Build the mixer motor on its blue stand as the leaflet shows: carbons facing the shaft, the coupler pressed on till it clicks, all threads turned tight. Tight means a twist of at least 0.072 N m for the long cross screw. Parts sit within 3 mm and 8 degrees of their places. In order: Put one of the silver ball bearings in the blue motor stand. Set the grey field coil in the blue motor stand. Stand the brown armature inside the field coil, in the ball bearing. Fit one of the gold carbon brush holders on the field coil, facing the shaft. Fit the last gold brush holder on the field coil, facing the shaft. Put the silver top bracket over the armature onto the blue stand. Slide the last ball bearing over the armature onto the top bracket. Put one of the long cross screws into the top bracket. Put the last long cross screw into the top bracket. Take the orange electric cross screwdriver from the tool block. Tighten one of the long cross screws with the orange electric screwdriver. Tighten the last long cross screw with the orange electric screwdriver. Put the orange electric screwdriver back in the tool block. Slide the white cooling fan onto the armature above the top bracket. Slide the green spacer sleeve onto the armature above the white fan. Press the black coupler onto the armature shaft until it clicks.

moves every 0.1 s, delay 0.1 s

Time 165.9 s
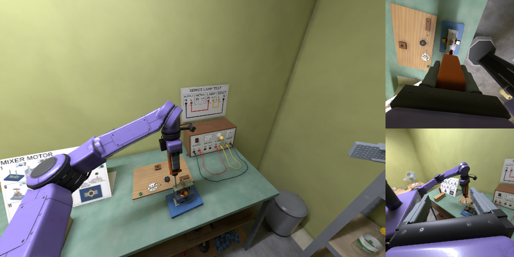C530 R562537284409507541541499591094e630588201 L479601352500600501539501408046e410572312

hold
hold
hold
hold
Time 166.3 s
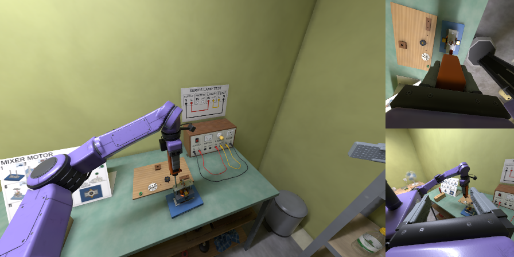C530 R562537284409507541541499591094e630588201 L479601352500600501540501408046e410573312

hold
L500505501499501500500
L499500500500499500500
L499492499
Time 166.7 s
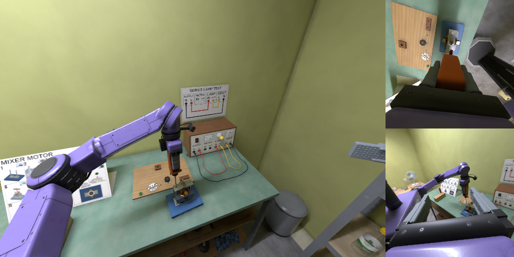C530 R562537284409507541541499591094e630588201 L479601352500600501540501408046e410572312

L496483498500498500500
L482483491500499500500
L465486482
L449498474500501500500
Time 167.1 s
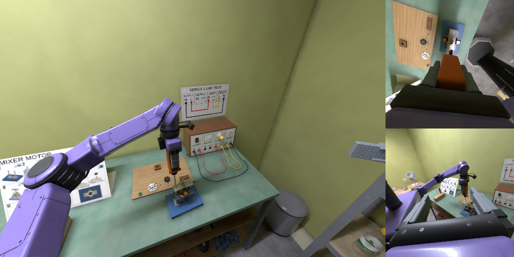C530 R562537284409507540541499591094e630588200 L476598350500600501542501409046e406570308

L439504471
L434507471499501500500
L433508470499501500500
L433508468499501501500
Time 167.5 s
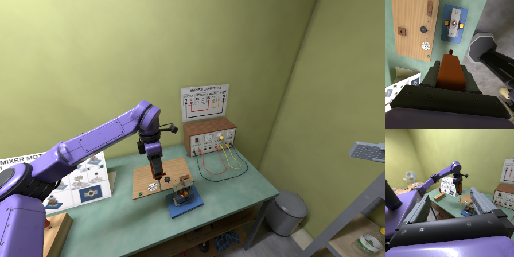C530 R562537284409507540541499591094e630588200 L458599342501600501541501409046e389573296

L433508467499502501500
L433508467
L433508468
L433508469499501500500
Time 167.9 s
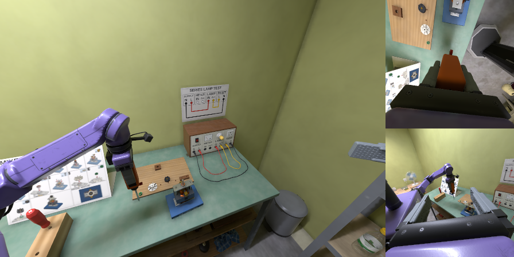C530 R562537284409507540540499591094e630588200 L436602332500600501539501408046e375576278

L433508469
L433508468499501500500
Re500499500 L433508468499501501500e487513433
L433508468499502501500
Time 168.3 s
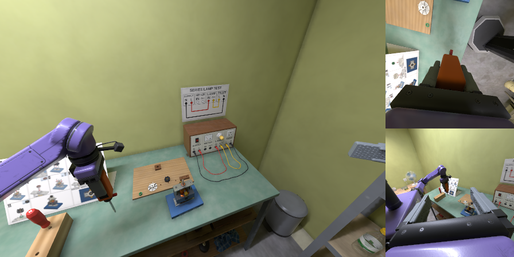C530 R562537284409507540541499591094e630588200 L415604322501600501538500408046e368582257

L433508468
L433507468
L433507468500501501500
L432507469
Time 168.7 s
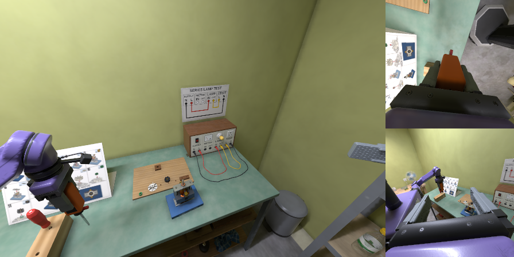C530 R562538284409507540541499591094e630588200 L394608312501600500537500407046e368585237

L432507469499501501500
L432507469499501501500
L435508470
L449512475500501501500
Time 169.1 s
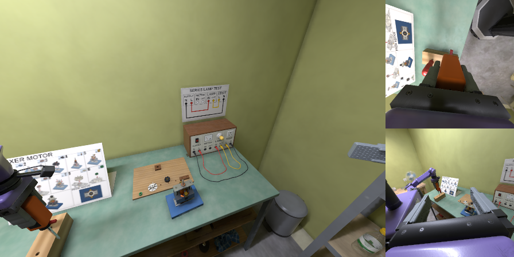C530 R562538284409507540541499591094e630588200 L373610302500600500535500407046e371584222

L465516483
L481513491
hold
L497502499
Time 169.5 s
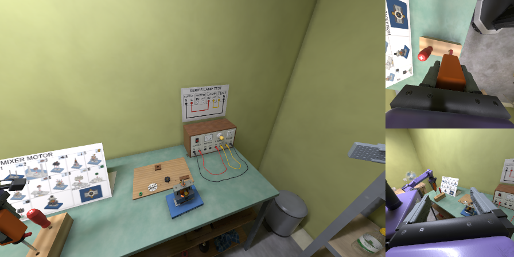C530 R562538284409507541541499591094e630588200 L362615297500600500535500406046e373585218

hold
hold
hold
L500500499
L501502499
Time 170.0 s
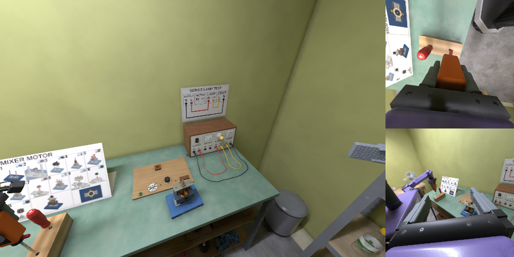C530 R562538284409507541541499591094e630588200 L361615297500600500535500406046e373585217

L501504499
L501505499
L500505499
L500506500
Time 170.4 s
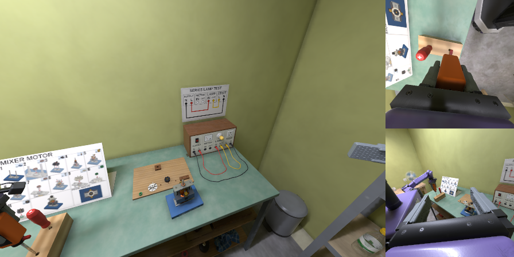C530 R562538284409507541541499591094e630588200 L361617296500600500535500406046e373586217

L500506500
L501506500
L501504500
hold
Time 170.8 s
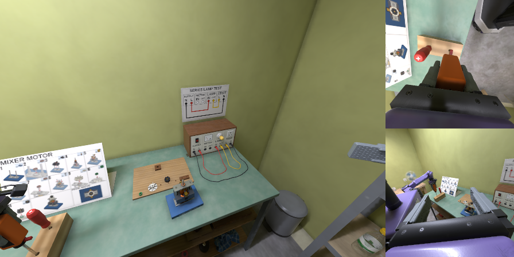C530 R562538284409507541541499591094e630588200 L361619297500600500535500406046e373587216

hold
hold
hold
L500507500
L500516500
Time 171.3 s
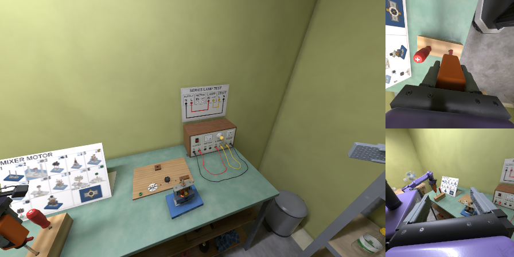C530 R562538284409507541541499591094e630588200 L361620297500600500535500406046e373587216

L500523500
L500526500
L500525499
L500523499
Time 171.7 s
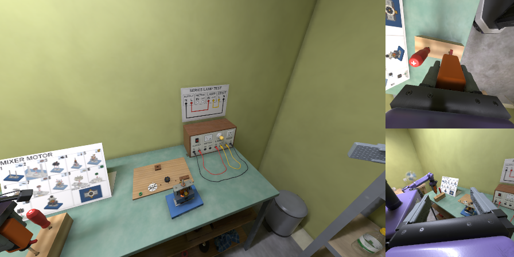C530 R562538284409507541541499591094e630588200 L361627297500600500535500406046e374591216

L500515499
hold
L500502500
hold
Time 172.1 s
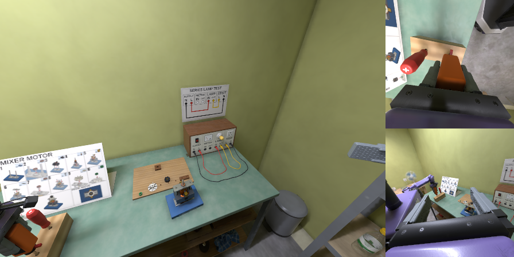C530 R562538284409507541541499591094e630588200 L361632297500600500535500406046e374592215

hold
hold
L500500500
L500502500
L500504500
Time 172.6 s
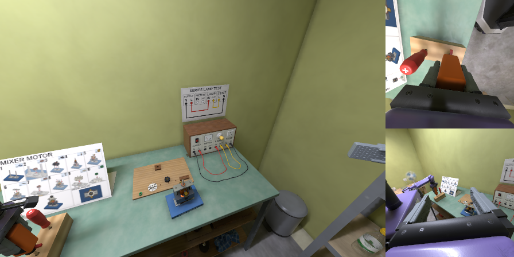C530 R562538284409507541541499591094e630588200 L361633297500600500535500406046e374592215

L500505500
L500504499
hold
L500499500
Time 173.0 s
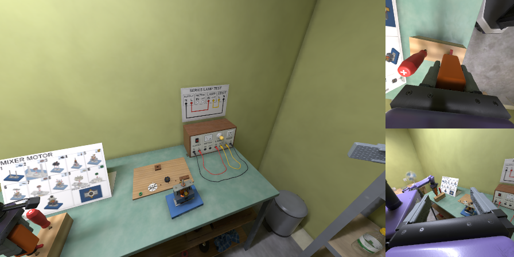C530 R562538284409507541541499591094e630588200 L361634297500600500535500406046e374593215

hold
hold
hold
hold
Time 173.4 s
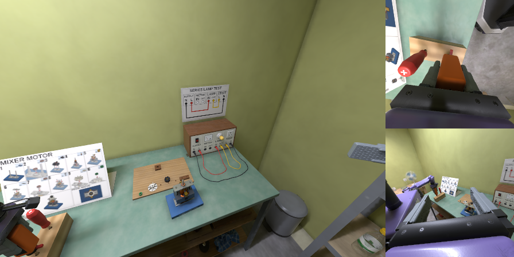C530 R562538284409507541541499591094e630588200 L361634297500600500535500406046e374593215

hold
L500500499500500500526
hold
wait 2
L500500500
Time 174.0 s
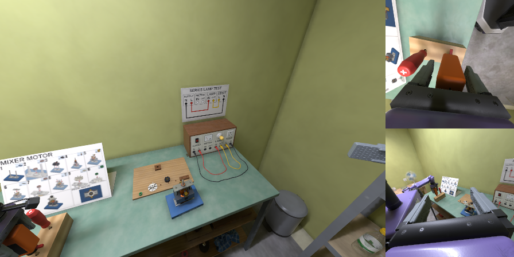C530 R562538284409507541541499591094e630588200 L361634297500600500535500406072e374593215

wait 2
L500487500
L500473500
L501457501
L505449504499498501500
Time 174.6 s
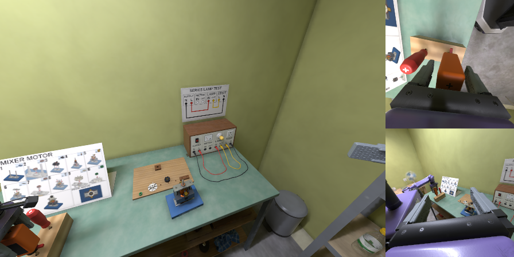C530 R562538284409507541541499591094e630588200 L361629297500600500535500406072e374590216

L516456514498493503500
L529470526496487505500
L539487536495482507500
L545498542495479508500
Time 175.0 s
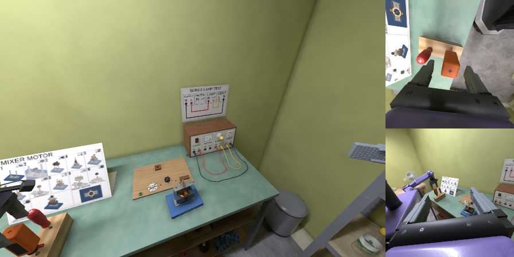C530 R562538284409507541541499591094e630589201 L366616302497600497543499410072e370584225

L548504544496478508500
L550506545497477506497
L552505546500477503500
L552504547502476501500
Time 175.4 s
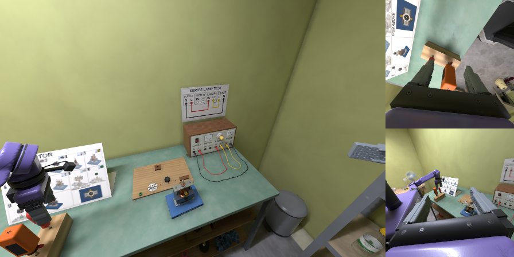C530 R562538284409507541541499591094e630588200 L381617315490599490564499423069e367583244

L552503547506477498500
L550502546508478495500
L549501545511479493500
L547501544513480492500
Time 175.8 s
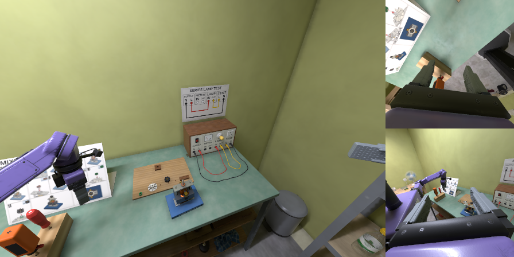C530 R562538284409507541541499591094e630588200 L398618330494600493581501441069e368582261

L545503542514481492500
L542506541516482492500
L538511538517483493500
L534514535519484494500
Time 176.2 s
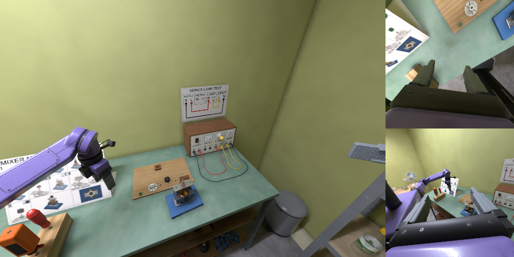C530 R562538284409507541541499591094e630588200 L412619344501600508592502460069e371581269

L530518531520485495500
L526520529522487496500
L523522527522488496500
L522523526523488497500
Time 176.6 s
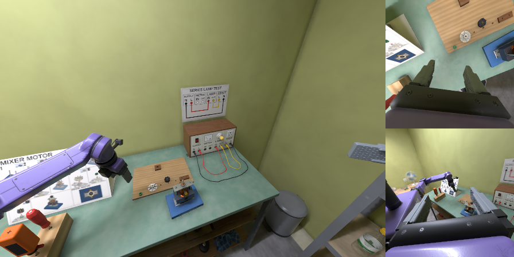C530 R562538284409507541541499591094e630588200 L421625354502596529597505476069e371581271

L521523526523488497500
L521523525523488497500
L521523525522488497500
L522522525522488497500
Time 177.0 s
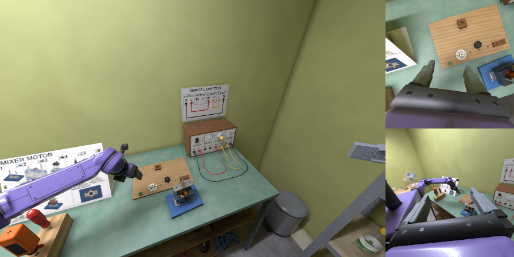C530 R562538284409507541541499591094e630588200 L428632363499586551599507492069e372582273

L521522525522488498500
L521522524522488498500
L521524524522489498500e517511528
L520527522522489498500
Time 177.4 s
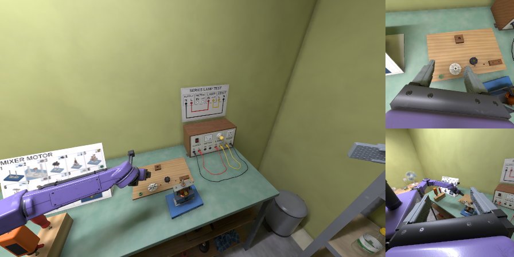C530 R562538284409507541541499591094e630588200 L435640371492572569600505507069e376583282

L516536518518491498500
L511545512513494498500
L505546506
L502540502
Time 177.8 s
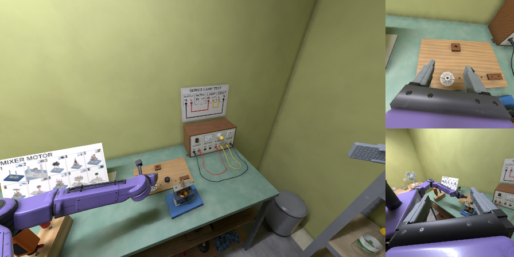C530 R562538284409507541541499591094e630589200 L440651376486559580599500517069e383589290

L499527500
hold
hold
hold
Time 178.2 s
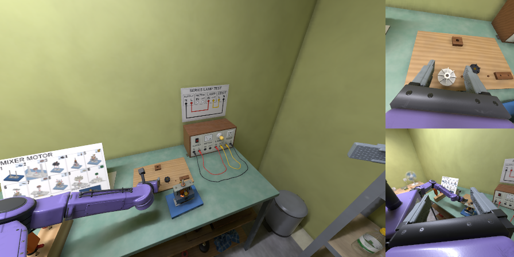C530 R562538284409507541541499591094e630589200 L440660377486557581598500517069e384591292

hold
L499510500
L499520500500499501500
L500525500
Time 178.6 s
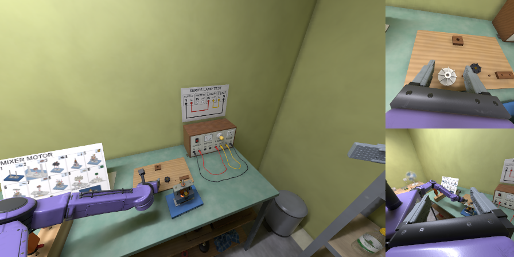C530 R562538284409507541541499591094e630589200 L440662377486557581598500518069e385592293

L500521500
L500513500
hold
hold
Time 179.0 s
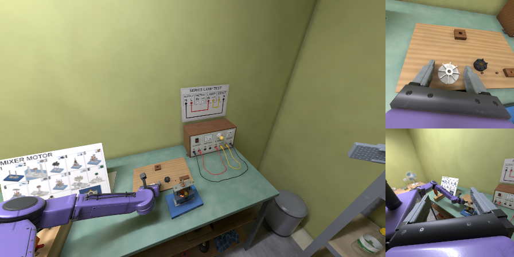C530 R562538284409507541541499591094e630589200 L440668377485557581598501518069e387594294

L500501500500500500460
L500501500500500500460
L500500500500500500460
L500500500500500500490
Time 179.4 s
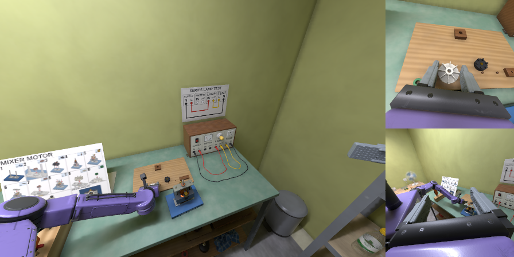C530 R562538284409507541541499591094e630588200 L440668377485557581598501518051e387594294

L500500500500500500490
L499500500500500500490
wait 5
L501491500
L502480499
L508465497
L514453494
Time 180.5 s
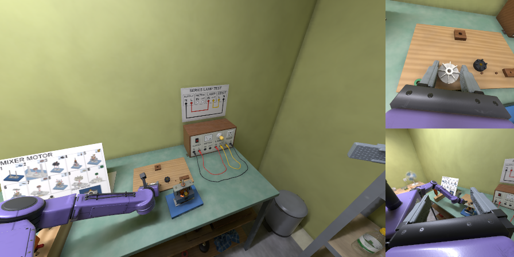C530 R562538284409507541541499591094e630588200 L440664376485557581598500518051e386592293

L521443492
L524436490e496485498
L527433489500501500500e498484500
L529433487
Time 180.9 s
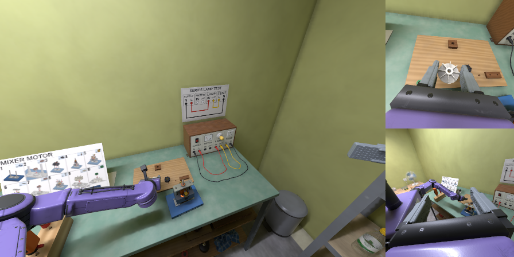C530 R562538284409507540541499591094e630589200 L446647374485557581598500518051e384587293

L536439485
L546449481
L556465477
L564479474
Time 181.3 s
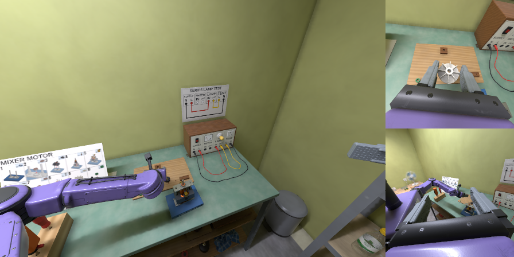C530 R562538284409507541541499591094e630589200 L458628369486557581599500517051e390581298

L567489472500501500500
L566493472
L553500477
L538506483
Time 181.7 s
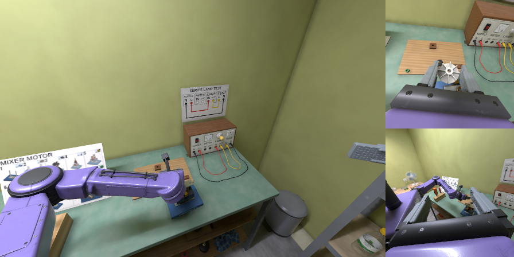C530 R562538284409507541541499591094e630589200 L479624360486557581599500517051e406577310

L521507491
hold
L503502499
hold
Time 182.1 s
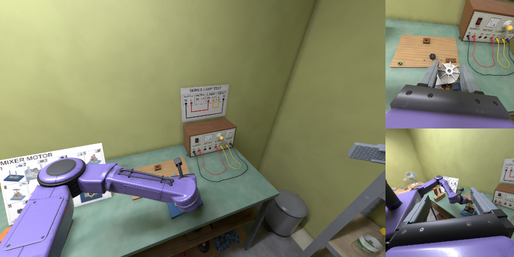C530 R562538284409507541541499591094e630589200 L486625357486557581599500517051e411576312

hold
hold
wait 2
L500502500
L500504500500500501500
